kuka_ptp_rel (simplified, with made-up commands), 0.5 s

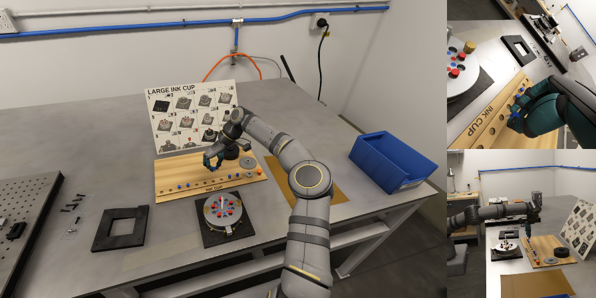R joints 42 66 72 62 -24 79 -82, 555 24 107, 1 0 -100, -4 100 0, 5, tips 13 28 104, 20 46 105, 5 46 105. Torso joints 579. Base. Camera 22 136 661, 73 -21 -65, -27 -96 0

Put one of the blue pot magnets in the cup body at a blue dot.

PTP_REL {A1 14.57, A2 -5.68, A3 13.70, A4 22.00, A5 1.41, A6 12.85, A7 -16.85}
GRIP(0.0)
SET_thumb({thumb_x -0.5, thumb_y 1.2, thumb_z -0.2})
SET_index({index_x -0.1, index_y -1.0, index_z -0.7})
SET_middle({middle_x -0.6, middle_y -1.0, middle_z -0.6})
